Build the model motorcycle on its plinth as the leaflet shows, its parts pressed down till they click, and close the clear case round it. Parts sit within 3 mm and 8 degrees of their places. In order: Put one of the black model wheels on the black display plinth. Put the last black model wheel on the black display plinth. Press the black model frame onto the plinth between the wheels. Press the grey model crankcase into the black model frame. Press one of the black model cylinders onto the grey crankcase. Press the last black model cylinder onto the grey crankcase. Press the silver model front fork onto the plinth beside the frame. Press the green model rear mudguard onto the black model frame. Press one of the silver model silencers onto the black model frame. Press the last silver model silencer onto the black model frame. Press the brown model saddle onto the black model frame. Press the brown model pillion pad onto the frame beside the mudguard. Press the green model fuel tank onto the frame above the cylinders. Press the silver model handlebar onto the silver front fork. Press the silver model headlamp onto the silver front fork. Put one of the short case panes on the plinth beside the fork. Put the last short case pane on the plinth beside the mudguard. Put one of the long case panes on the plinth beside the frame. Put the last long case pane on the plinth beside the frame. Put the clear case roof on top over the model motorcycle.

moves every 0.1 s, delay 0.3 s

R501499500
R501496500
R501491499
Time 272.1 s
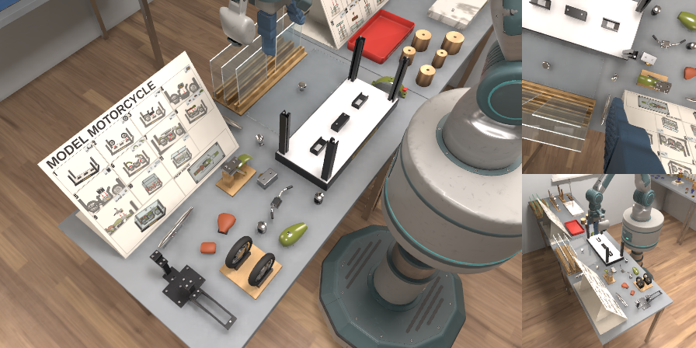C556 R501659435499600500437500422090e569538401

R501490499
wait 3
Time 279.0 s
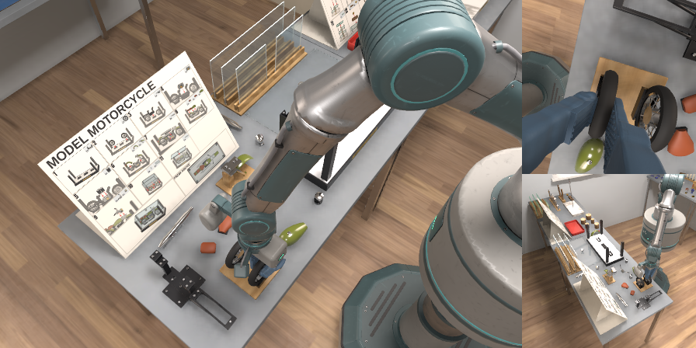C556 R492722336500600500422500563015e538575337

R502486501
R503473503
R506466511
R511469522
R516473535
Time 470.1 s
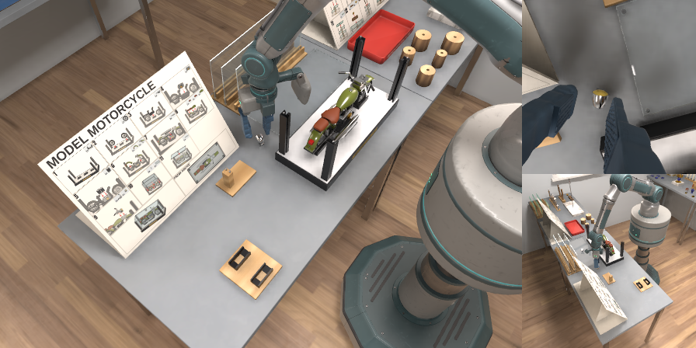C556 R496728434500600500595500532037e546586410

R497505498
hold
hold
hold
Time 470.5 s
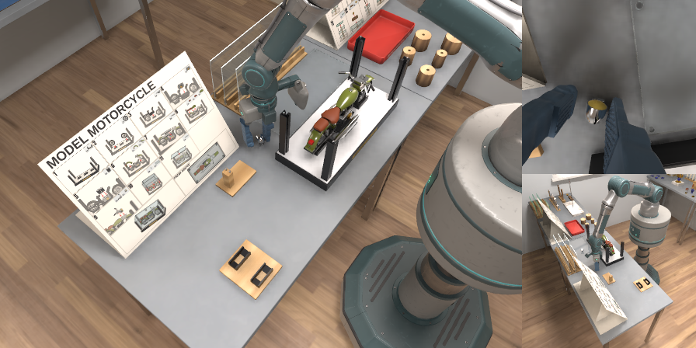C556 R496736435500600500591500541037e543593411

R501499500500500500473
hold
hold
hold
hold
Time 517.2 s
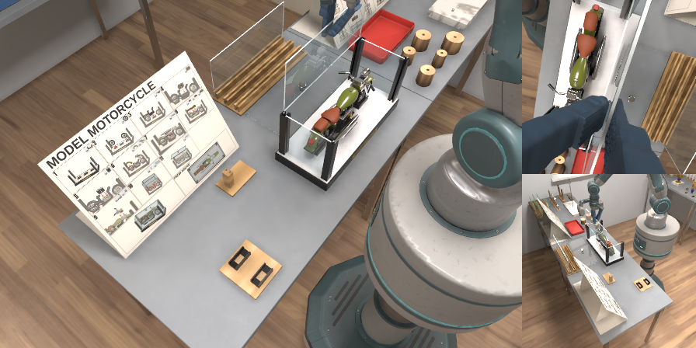C556 R535663453499600501423499563003e571539387

R500498499
hold
R500500499
R501503498
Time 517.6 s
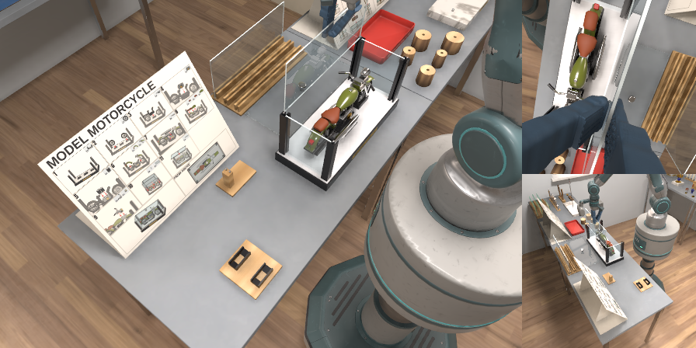C556 R535663453499600501423499563003e571539387

R501503498
R500501499
hold
hold
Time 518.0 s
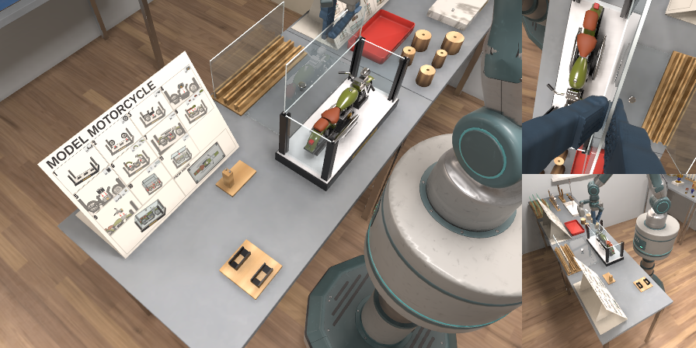C556 R535664453499600501423499563003e571539388

hold
R500511499
R500525499
R500535499
R500538499
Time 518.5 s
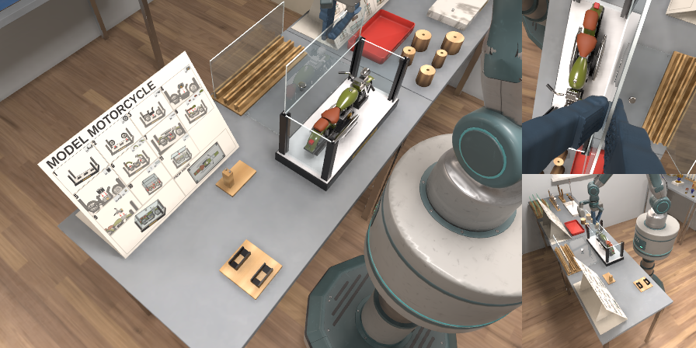C556 R535665453499600500422499563003e570540388

R500540499
R500540499
R500537499
R500531499
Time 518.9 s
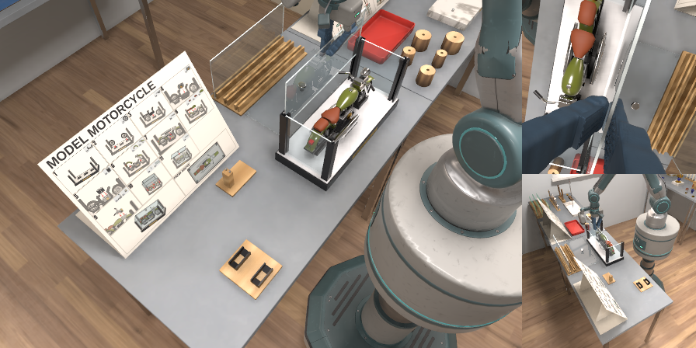C556 R535679453500600500422500563003e566545396

R499521499
R499513499
R500508499
R500507499
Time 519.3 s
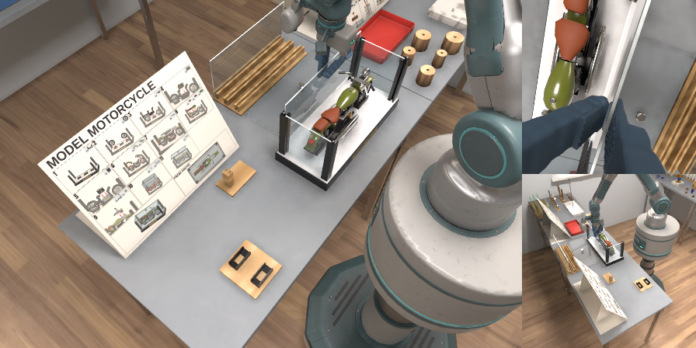C556 R536696453499600501422499563003e561553406

R500503499
hold
hold
R500502499501500500514
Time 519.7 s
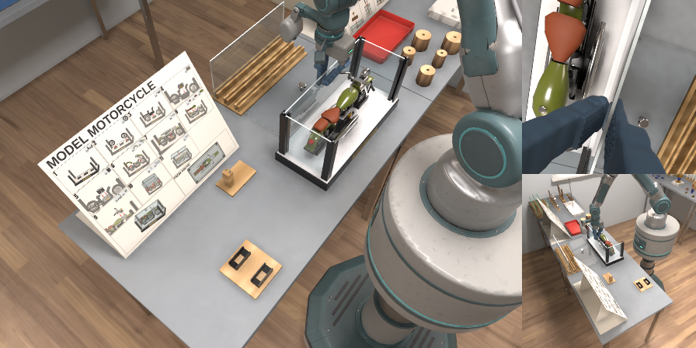C556 R535701453499600501422499563003e559556409

R500502499501500500512
hold
hold
hold
R501497498500500500500
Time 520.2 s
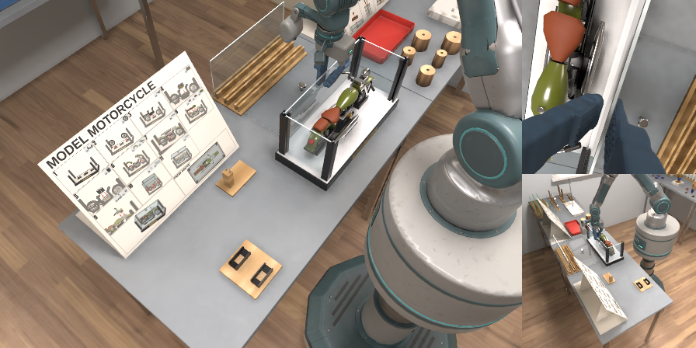C556 R535702453499600501422499563018e559556409

R499497499
R496497502
R495492503
R497485501
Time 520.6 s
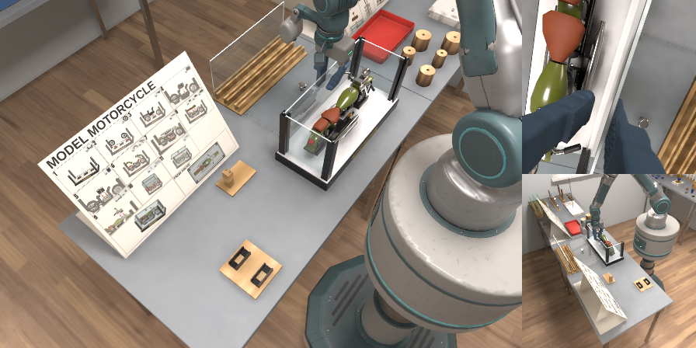C556 R535702453499600501422499563018e559556409

R499479499
R500476498
R496480501500500500516
R488487505
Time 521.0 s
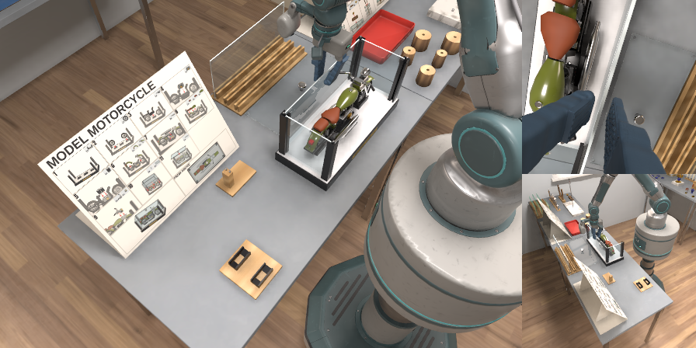C556 R534698454499600501422499563018e559555408

R475492511
R463491516
R454490521
R450489523500500500500
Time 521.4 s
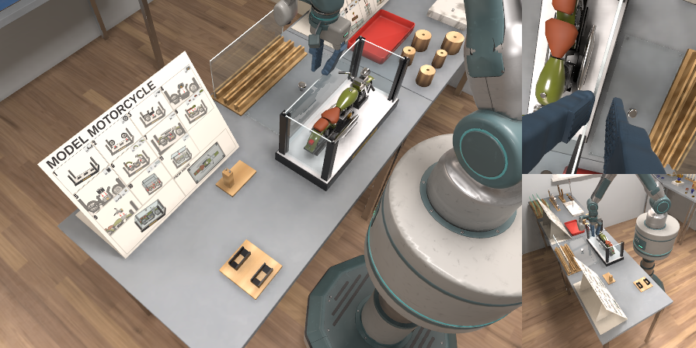C556 R530690456499600501422499563018e560551404

R448491524
R447493524
R447496524
R447499524
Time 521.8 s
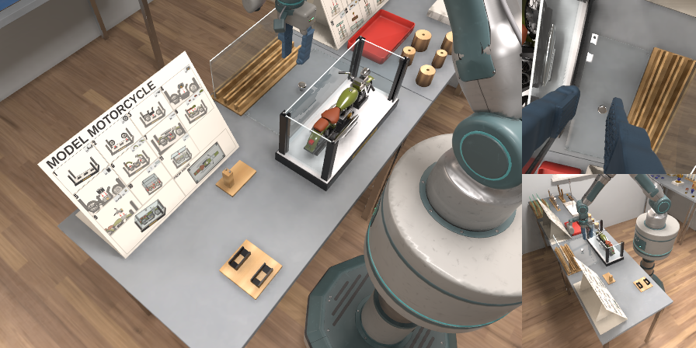C556 R510687466500600500422500563034e552557407

R447501524
R448503525
R453505522
R462505517
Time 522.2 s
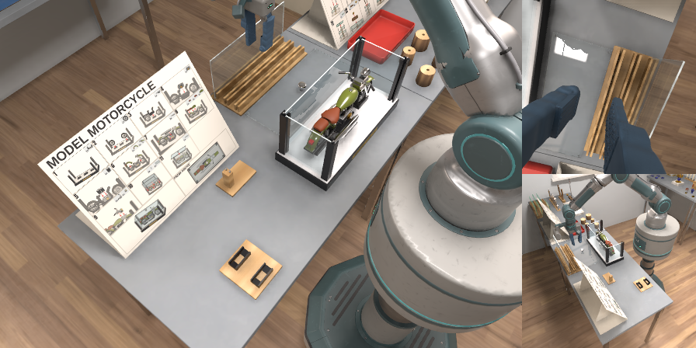C556 R487686476500600500422500563034e540570412

R474505511
R487508506
R496508502
R499503500
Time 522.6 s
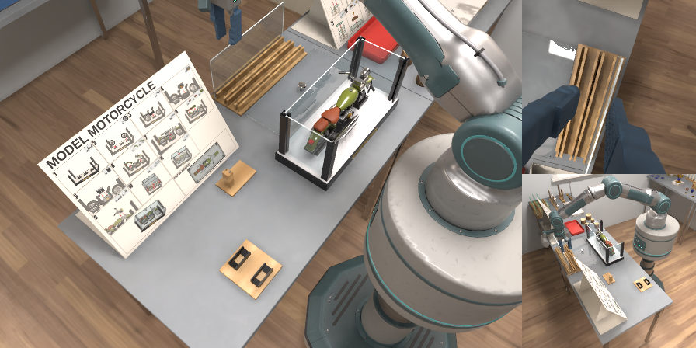C556 R468688485500600500422500563034e529590418

R500499499500500500500
hold
R501499499
hold
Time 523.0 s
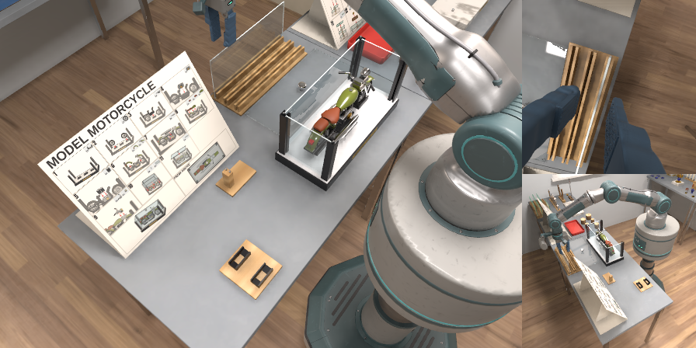C556 R466690486500600500422500563034e527596419

hold
hold
R501498499
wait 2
R509501508500500500492
R517504518
R524507526
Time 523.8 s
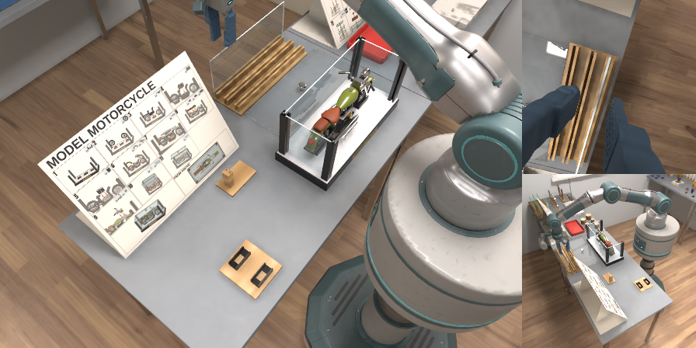C556 R466690487500600500422500563034e527596419

R527509529
R528510531
R527511530
R521516523
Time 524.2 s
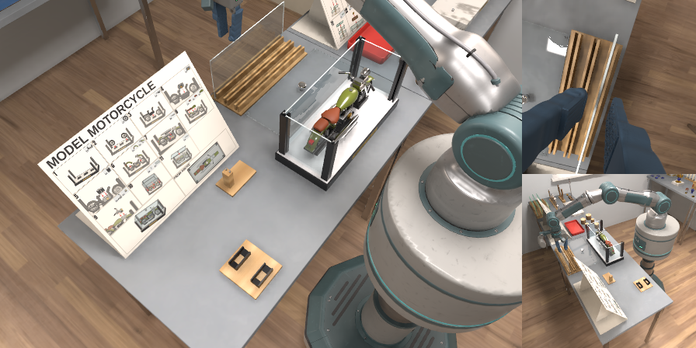C556 R472692494500600500422500563026e530600423

R515522515
R508523506
R503519500
R503511496
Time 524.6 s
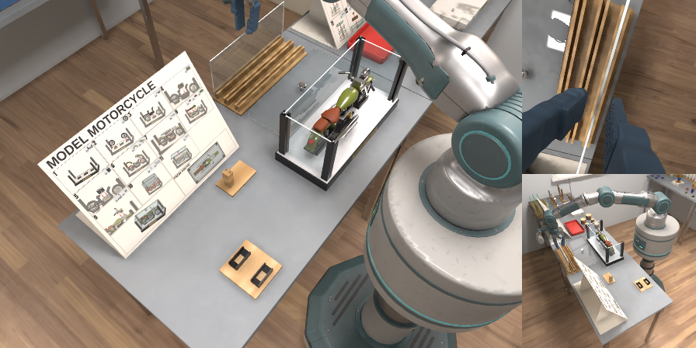C556 R483698507500600500422500563026e535610431

R505503494
R505498495
hold
hold
